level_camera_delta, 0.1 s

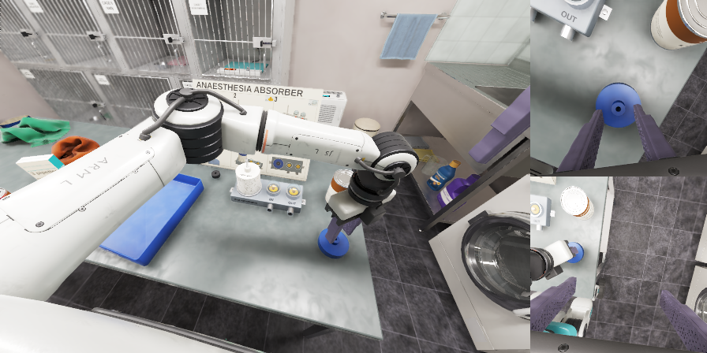R 371 150 182, 0 100 0, 98 0 -21, 128. L 195 436 220, 0 100 0, 92 0 39, 46. Base. Camera 505, 0 71 70, 100 0 0

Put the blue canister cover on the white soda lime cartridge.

R500500500 L500514500 B500500500
